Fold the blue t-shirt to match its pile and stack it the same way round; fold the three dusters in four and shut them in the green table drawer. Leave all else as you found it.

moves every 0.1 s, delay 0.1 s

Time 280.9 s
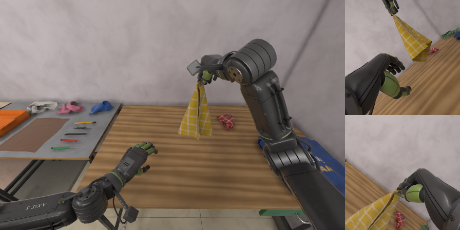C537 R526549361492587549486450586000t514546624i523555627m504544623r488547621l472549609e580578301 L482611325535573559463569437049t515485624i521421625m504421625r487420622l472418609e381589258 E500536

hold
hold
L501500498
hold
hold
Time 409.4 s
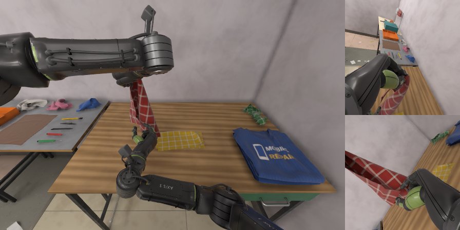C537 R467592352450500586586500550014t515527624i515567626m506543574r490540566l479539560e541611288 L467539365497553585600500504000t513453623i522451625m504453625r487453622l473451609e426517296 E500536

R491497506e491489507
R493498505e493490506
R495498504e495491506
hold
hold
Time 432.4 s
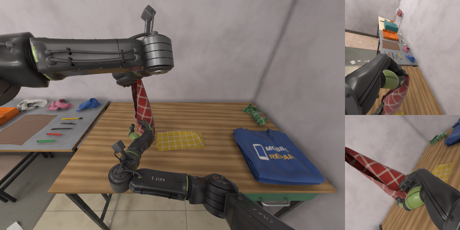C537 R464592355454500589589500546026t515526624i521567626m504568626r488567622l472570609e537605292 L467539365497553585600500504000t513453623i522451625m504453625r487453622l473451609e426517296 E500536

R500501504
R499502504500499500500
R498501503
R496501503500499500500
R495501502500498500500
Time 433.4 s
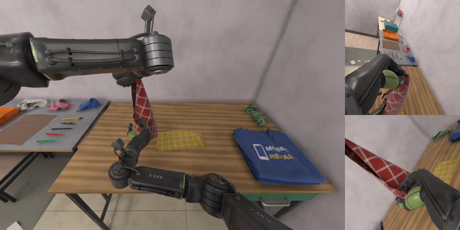C537 R461594359451500587587500549026t515526624i521567626m504568626r488567622l472570609e535604292 L467539365497553585600500504000t513453623i522451625m504453625r487453622l473451609e426517296 E500536

hold
hold
hold
hold
hold
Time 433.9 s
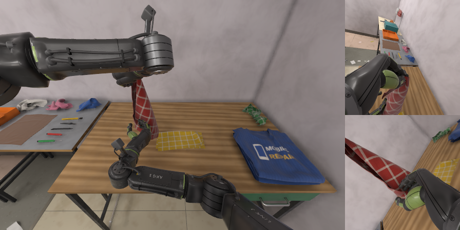C537 R461594359451500587587500549026t515526624i521567626m504568626r488567622l472570609e535604292 L467539365497553585600500504000t513453623i522451625m504453625r487453622l473451609e426517296 E500536

hold
hold
hold
hold
hold
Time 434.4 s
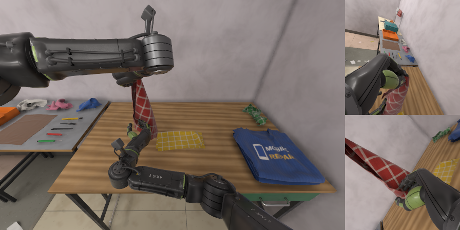C537 R461594359451500587587500549026t515526624i521567626m504568626r488567622l472570609e535604292 L467539365497553585600500504000t513453623i522451625m504453625r487453622l473451609e426517296 E500536

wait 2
Rt500505500i500493500m500494500r500495500l500495500
R500498500
Rt500505500i500493499m500494499r500495500l500495500
R500498500t500504500i500493499m500494499r500495500l500495500
Rt500504500i500494500m500495500r500495500l500495500
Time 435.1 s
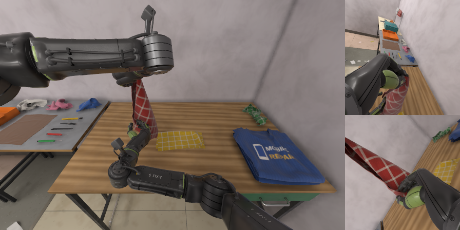C537 R460594359451500587587500549014t515532624i521559625m504561625r488562622l472565609e535604292 L467539365497553585600500504000t513453623i522451625m504453625r487453622l473451609e426517296 E500536

R501498500t500504500i500495500m500496500r500495500l500495500
Rt500504500i500495500m500495500r500495500l500495500
Rt500505500i500494499m500495500r500495500l500495500
R501499499t500505500i500494499m500495500r500495500l501495500
Rt500505500i500495499m500495500r500495500l501495500
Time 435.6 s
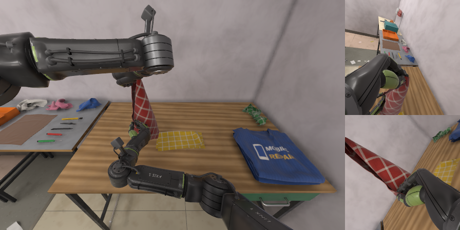C537 R460594359451500587587500549000t515537625i521551626m504553625r488554622l472556609e534604292 L467539365497553585600500504000t513453623i522451625m504453625r487453622l473451609e426517296 E500536

Rt500506500m500495500r500495500l500495500
Rt500508499m500495500r500495500l500495500
Rt501511497i499494498m500498499
Rt503527489i498485494m501493496
Rt506540478i497477489m501489493
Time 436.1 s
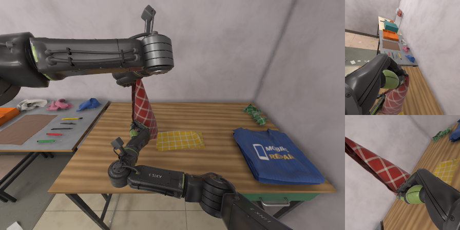C537 R460594359451500587587500549000t514539626i522550626m504549626r488547622l472549609e534604292 L467539365497553585600500504000t513453623i522451625m504453625r487453622l473451609e426517296 E500536

Rt507543474i495476487m501487492
Rt507541475i495479488
hold
Rm501487493
hold
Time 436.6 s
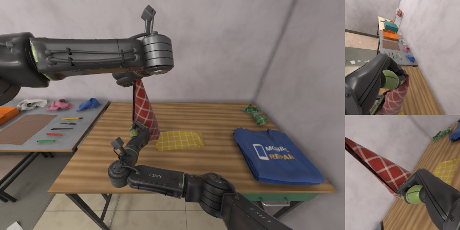C537 R460594359451500587587500549000t513544624i522547625m504551626r488547622l472549609e534604292 L467539365497553585600500504000t513453623i522451625m504453625r487453622l473451609e426517296 E500536

R501499499
Rm501485492
hold
hold
hold
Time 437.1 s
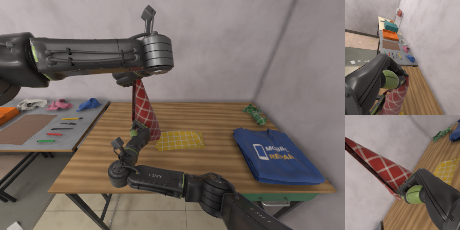C537 R460594359451500587587500549000t512545624i522547625m503552627r488547622l472549609e534604292 L467539365497553585600500504000t513453623i522451625m504453626r487453622l473451609e426517296 E500536

hold
hold
hold
hold
hold
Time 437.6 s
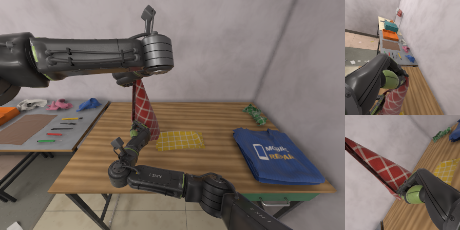C537 R460594359451500587587500549000t512545624i522547625m503552627r488547622l472549609e534604292 L467539365497553585600500504000t513453623i522451625m504453626r487453622l473451609e426517296 E500536

hold
hold
hold
hold
hold
hold
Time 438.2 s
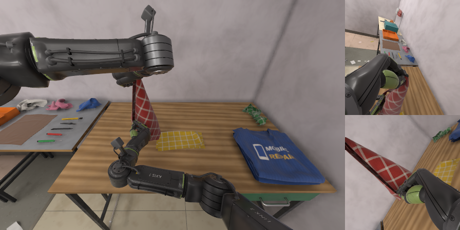C537 R460594359451500587587500549000t512545624i522547625m503552627r488547622l472549609e534604292 L467539365497553585600500504000t513453623i522451625m504453626r487453622l473451609e426517296 E500536

hold
hold
R506498492500499500500e509500503 L499500499498500500500
R512497485500497500500e518503504 L496501498495500500500
R519495478499495499500e527507503 L493503498492500500500
R523494475498494499500 L492505498490500500500e495498497
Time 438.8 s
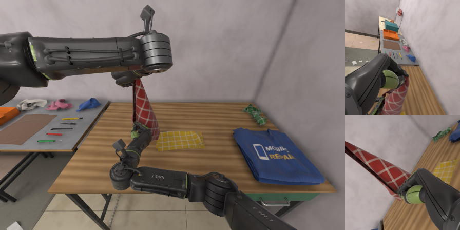C537 R462594356449500586586500551000t512545624i521547625m503552627r488547622l472549609e538604293 L466540365497556583600500504000t513453623i522451625m504453626r487453622l473451609e425517296 E500536

R524494479498492498500e534511497 L491506498489500500500e496493494
R524494485497491497500e533513493 L490506498489501500500e496491493
R524493490496490496500e534512492 L491507498489502499500e496491492
R524491493496490496500 L491508497490502499500e497491492
R525491495495489495500 L491508497490502500500e497493493
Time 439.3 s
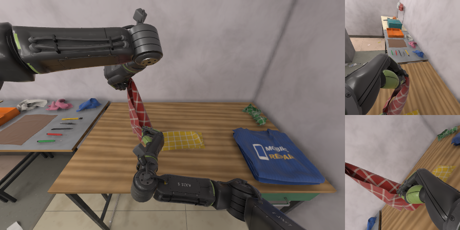C537 R474591347437508577578499563000t512545624i522547625m503552627r488547622l472549609e556610291 L461544365498571570600500502000t513453622i522451625m504452626r487453622l473451609e423514293 E500536

R524491496495488495500 L491508498490502500500e497497497
R522490496495488495500 L492508498489502500500
R520490497495489494500t508538477 L493508498489502500500
R517491498496490493500 L493508498490502500500
R515490500497490493500 L494507498491503500500e499500499
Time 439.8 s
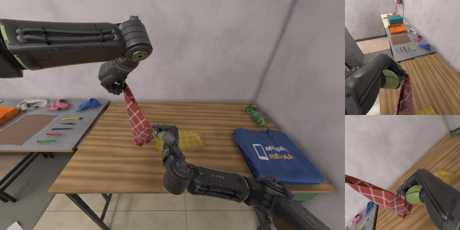C537 R485588345424522561563499578000t512545623i522548625m503552627r488547622l472549609e576606292 L456550363501583555600500499000t513453622i522450625m504452626r487453622l473451609e420512291 E500536

R513490500497491491500 L495506498492503500500e501497498
R512489501498492489500 L496505498493502501500e502497499
R511489503499493488500 L496506498494502501500i496524487e501500501
R510489505499493488500 L496506499494502501500
R509489505499493488500 L495506499494502501500
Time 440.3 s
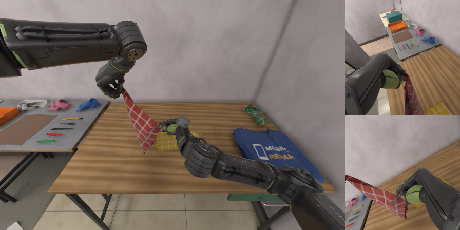C537 R492584346421538548549493587000t512546623i522548625m503552627r488547622l472549609e589594294 L453554363502590543600500494000t513452622i522450625m504452626r487453622l473451609e420512290 E500536

R508489506499493488500 L496505498493502500500
R507489506499493489500 L496505498493502500500
R507489506499493489500e512473504 L496505499494502501500
R507489507499493488500 L497506499494502501500
R506489507499493488500 L498506499493502500500
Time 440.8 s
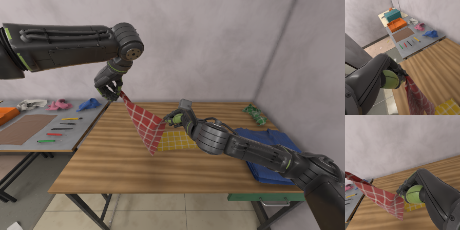C537 R496579349425555536535486593000t512546623i522548625m503552627r488547622l472549609e596581296 L451558362503595531600500490000t513452622i522451625m504452626r487453622l473451609e419514291 E500536

R505490507499493489500 L498506499493503500500
R505490507499493489500 L498506499494503501500
R504490507501494488500 L498506500494503501500
R503491507503496487500 L498506500494503501500
R503492507504498487500 L498506500494503501500
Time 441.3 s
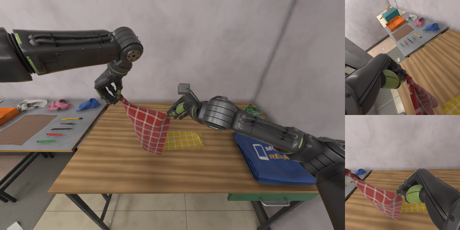C537 R499575353435571527519481596000t512547623i522548625m503553628r488547622l472549609e598570298 L450562362503598519599500485000t513452622i522451625m504452626r487453622l473451609e420516293 E500536

R502492508504498487500 L498506499494503501500
R502492509504498487500 L498506499494504502500
R502492509504497487500 L498506499494504502500
R501492509504497487500 L499506500494504501500
R501492509504498487500e493483505 L500507500494503501500
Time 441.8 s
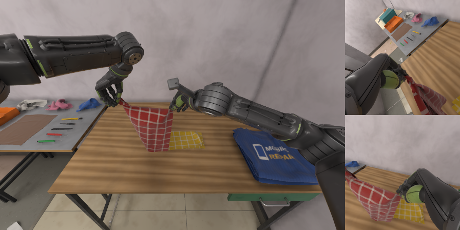C537 R501572358452583529508471595000t512547623i522548625m503553628r488547622l472549609e595562301 L449566362501600508598501479000t513452622i522451625m504452626r487453622l473451609e421518295 E500536

R501494507503498490500 L500506499496503501500
R501495505502499493500 L500503499497502501500
R500497502501499496500 L500500499
R500498500
hold
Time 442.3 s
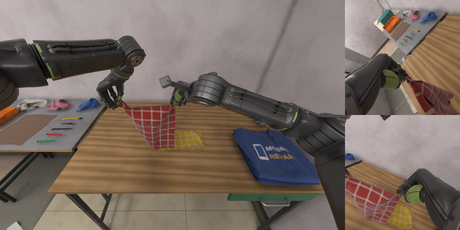C537 R502569362466588532500466594000t512547623i522548625m503553628r488547622l472549609e592556303 L449569362499600500597500475000t513452622i522451625m504452626r487453622l473451609e423520296 E500536

hold
hold
hold
hold
hold
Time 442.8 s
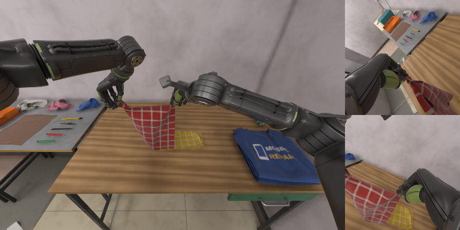C537 R502569362465588532499466594000t512547623i522548625m503553628r488547622l472549609e592556303 L449569362499600500597501475000t513452622i522451625m504452626r487453622l473451609e423520296 E500536

hold
hold
hold
hold
hold
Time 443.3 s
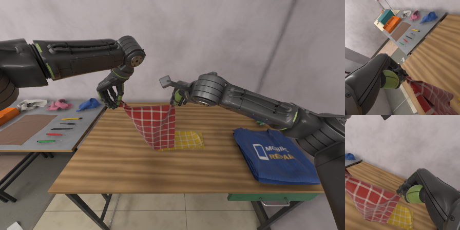C537 R502569362465588532499466594000t512547623i522548625m503553628r488547622l472549609e592556303 L449569362500600500597501475000t513452622i522451625m504452626r487453622l473451609e423520296 E500536

hold
hold
hold
hold
hold
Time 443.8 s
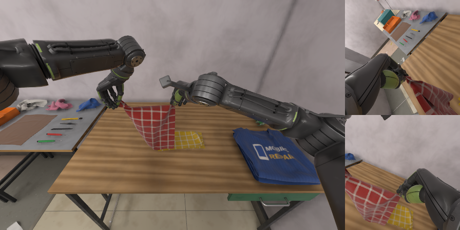C537 R502569362465588532499466594000t512547623i522548625m503553628r488547622l472549609e592556303 L449569362500600500597501475000t513452622i522451625m504452626r487453622l473451609e423520296 E500536

hold
hold
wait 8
R500498499501498498500 L500499498500498499500
R500498499503495497500 L500499498501495499500
R500497499504492495500 L500499497502492499500
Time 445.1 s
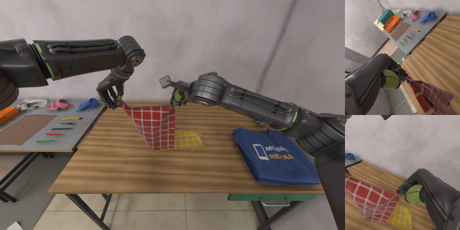C537 R502569362466588532498465594000t512547623i522548625m503553628r488547622l472549609e592556303 L449569362500600500597500476000t513452622i522451625m504452626r487453622l473451609e423520296 E500536

R499497498505489493500 L500500497503490499500e505499501
R499495499506488492500 L500500497503489498500e507495500
R499495499506488493500 L501500496503489498500e509494500
R499494499506488493500 L501500496503489499500e508497500
R499493499506488493500 L501501497502489499500e506501502
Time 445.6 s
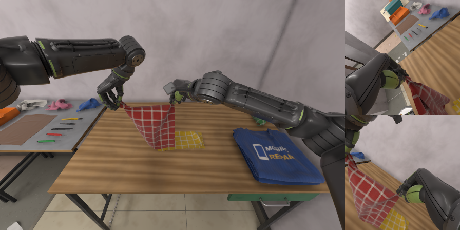C537 R502568362470589534476459588000t512548623i522548625m503553628r488547622l472549609e594554301 L449569361502600505600498493000t513452622i522451625m504452626r487453622l473451609e425518296 E500536

R498492499506488493500 L500500497502489498500
R498493500506488492500 L501501497503489498500
R498493500506488492500 L501502497503489499500
R498491500505488493500 L501501496503489499500
R499490500505488493500 L502501496503489498500
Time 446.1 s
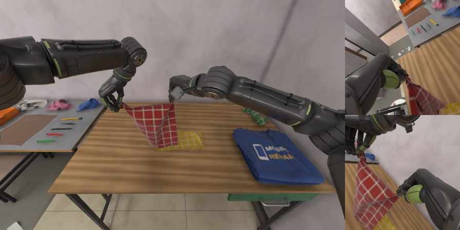C537 R501565363475589538451455575000t512548623i522548625m502554628r488547622l472549609e596551300 L449570360503599511599495514000t513452622i522451625m504452626r487453622l473451609e427519297 E500536

R499490500506489493500 L502502497503489498500
R498490499506489493500m503482490 L502502497503489498500
R498490500506488492500 L502502497503489499500
R497489500506488492500 L502502497503489499500e507498500
R498489500506488493500e497490500 L503503496503489498500e509494499
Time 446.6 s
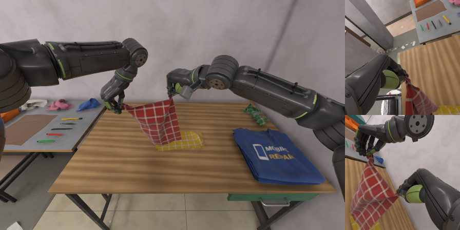C537 R500560364478588542431456557000t512548623i522548625m502554628r488547622l472549609e596548300 L450572360503598517594491533000t513452622i522451625m504452626r487453622l473451609e427520298 E500536

R498489500506488493500 L503502496503489498500e507497500
R498488500506488492500 L503502496502489498500e505502502
R497489500506488492500 L503503497502489498500
R497488501506488493500t509534478 L503503497503489499500
R498489501505488493500 L503502497503489499500
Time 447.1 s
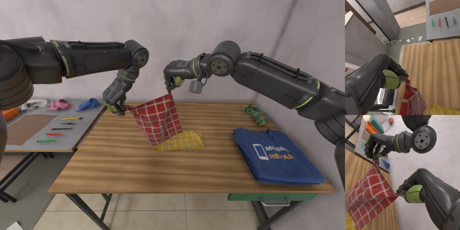C537 R499554365481586547415462535000t511549622i522548625m502555629r488547622l472549609e594543300 L452574359503597522585486551000t513452622i522451625m504452626r487453622l473451609e430518298 E500536

R498488500506489492500 L504503497503491498500
R498487500506493493500 L505503496505497498500
R497485500506497495500 L507504496507503498500e498488493
R496483500507501496500 L511504496508508498500e504479488
R496482500507503496500 L515506495508511498500e508477487
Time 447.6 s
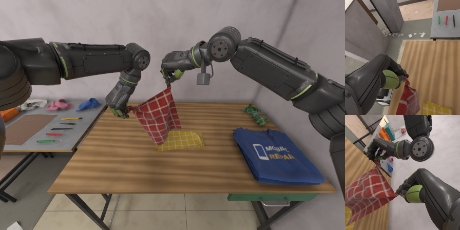C537 R498548366483584552406470518000t511549622i522548625m502555629r488547622l472549609e590540301 L455576358503595531579479558000t513452622i522451625m504452626r487453622l473451609e429517297 E500536

R497482501507504496500 L518507495509513499500e511479487
R496481503507504496500 L520506496509513499500e514479486
R496482503507504496500 L520505497509512498500e516480487
R496483502507504496500 L519503497509512498500e515481487
R496487501506503497500 L516502497508512498500e510485488
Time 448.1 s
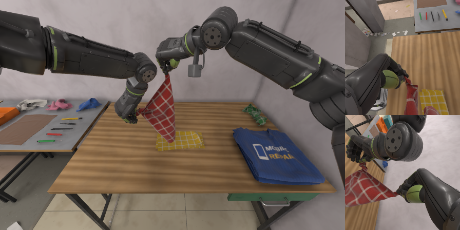C537 R496539368493577563405475520000t511549622i522548625m502555629r488547622l472549609e586533301 L465579357514589544588469535000t513452622i522451625m504452626r487453622l473451609e435505289 E500536

R496489500505503497500t509533479 L514501497507513497500e504489489
R497491500504504497500 L513500498507513496500e500491490
R497491500503504498500 L512499499508513496500e499492491
R497492501503504498500 L511499500508513496500e500493491
R497492501503504498500 L510499500507513496500e501493491
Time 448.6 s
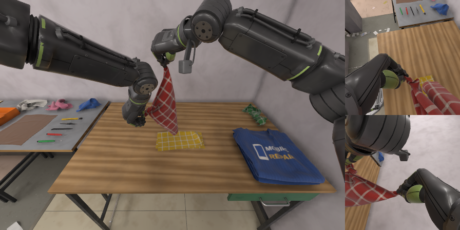C537 R495533370501572570406478525000t511549622i522548625m502555629r488547622l472549609e582528301 L473580357530580551592461508000t513452622i522451625m504452626r487453622l473451609e438498283 E500536

R497493500503503498500 L510499501507513496500e502493492
R498495500503503498500 L509498501507512496500
R499497499503503498500 L507499501505510497500
R498497499502502498500 L505498501504507498500
R499498499501501499500 L503499500502504499500
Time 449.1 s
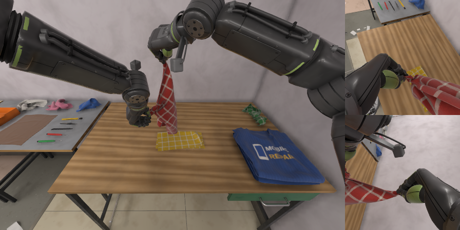C537 R494531371509568573407480529000t511550622i522549625m502555629r488547622l472549609e579525300 L479580358547571552588455483000t513452622i522451625m504452626r487453622l473451609e437495279 E500536

R500499499
L500499499
hold
hold
hold
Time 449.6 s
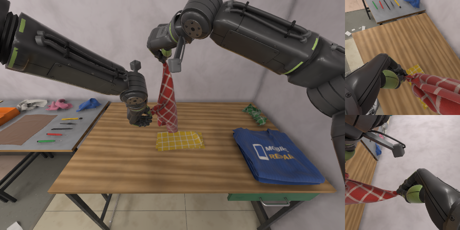C537 R494530371510567574407481530000t511550622i522549625m502555629r488547622l472549609e579524300 L479580358549570551587454479000t513452622i522451625m504452626r487453622l473451609e436495279 E500536

R499499498
hold
hold
hold
hold
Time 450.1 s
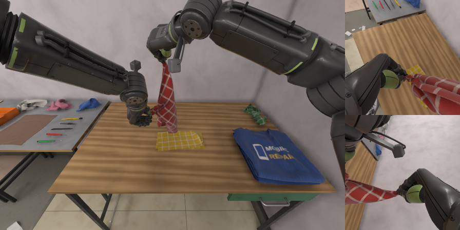C537 R493530371510567574407481530000t511550622i522549625m502555629r488547622l472549609e578524300 L479580358549570551587454479000t513452622i522451625m504452626r487453622l473451609e436495279 E500536

hold
hold
hold
hold
hold
